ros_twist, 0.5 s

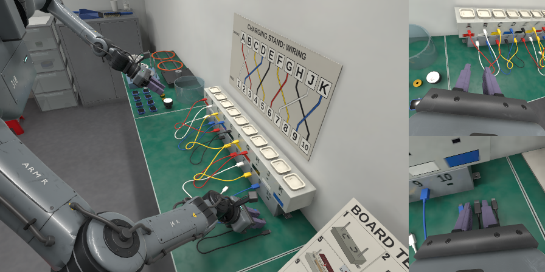R 615 -287 20, 77 -1 -64, -2 -100 0, 25. L 464 352 187, 72 -25 -64, -33 -94 0, 30. Base. Camera 294 -663 713, 27 74 -61, 94 -34 1

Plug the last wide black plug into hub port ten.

right_twist: {linear: {x: 0.000, y: 0.001, z: 0.012}, angular: {x: 0.00, y: 0.00, z: 0.00}}
right_gripper: {position: 0.000}
left_twist: {linear: {x: 0.000, y: 0.000, z: 0.000}, angular: {x: 0.00, y: 0.00, z: 0.00}}
left_gripper: {position: 0.030}
cmd_vel: {linear: {x: 0.000, y: 0.000}, angular: {z: 0.000}}
